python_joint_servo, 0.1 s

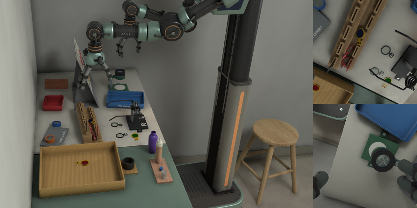R joints -4 3 114 3 -111 -18, 388 -248 220, 0 0 -100, 94 33 0, 89, tips 0 -56 146, 12 50 147, -12 50 147. L joints 45 -15 44 -11 -90 34, 622 89 235, 0 1 -100, -92 -39 0, 126, tips 0 75 145, 12 -74 147, -12 -74 147. Torso joints 945. Base. Camera 887 1695 1065, -28 -82 -50, -95 29 6
right.servo_j([-0.062, 0.050, 1.993, 0.057, -1.930, -0.312])
right.gripper.move(0.089)
right.move_thumb(0.000, -0.056, 0.146)
right.move_index(0.012, 0.050, 0.147)
right.move_middle(-0.012, 0.050, 0.147)
left.servo_j([0.787, -0.267, 0.774, -0.192, -1.578, 0.592])
left.gripper.move(0.126)
left.move_thumb(0.000, 0.075, 0.145)
left.move_index(0.012, -0.074, 0.147)
left.move_middle(-0.012, -0.074, 0.147)
torso.move(0.945)
base.move(0.000, 0.000, 0.000)

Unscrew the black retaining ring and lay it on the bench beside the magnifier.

right.servo_j([-0.048, 0.043, 1.939, 0.042, -1.891, 0.143])
right.gripper.move(0.073)
right.move_thumb(0.000, -0.049, 0.146)
right.move_index(0.012, 0.040, 0.147)
right.move_middle(-0.012, 0.040, 0.147)
left.servo_j([0.795, -0.256, 0.763, -0.176, -1.572, 0.151])
